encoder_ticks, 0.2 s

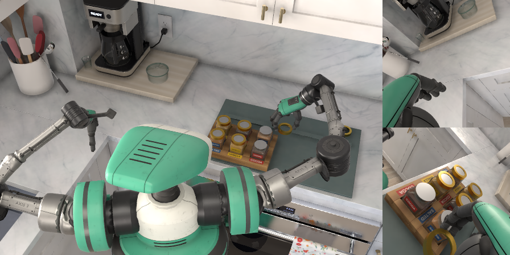R joints -38 106 41 71 139 -89 -90, 453 -467 117, 0 0 -100, 16 99 0, 48, tips 15 15 124, 24 79 125, 6 78 125, -10 42 57, -22 41 52. L joints 112 78 -71 135 85 -92 57, 392 228 222, 0 0 -100, -100 0 0, 96, tips 15 12 123, 21 -106 124, 4 -106 125, -13 -107 122, -28 -104 102. Torso joints 251. Base. Camera -659 -8 1258, 71 -7 -70, -11 -99 -2
1616,3255,2518,2854,3629,1038,1028,48,15,15,124,24,79,125,6,78,125,-10,42,57,-22,41,52,3320,2931,1244,3585,3018,1003,2693,96,15,12,123,21,-106,124,4,-106,125,-13,-107,122,-28,-104,102,251,0,0,2048

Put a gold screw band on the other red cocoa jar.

1584,3312,2534,2881,3657,927,850,33,16,23,123,24,74,125,6,75,125,-10,42,57,-21,41,52,3320,2931,1244,3585,3019,1004,2693,96,15,12,123,21,-106,124,4,-106,125,-13,-107,122,-28,-104,102,251,0,0,2048
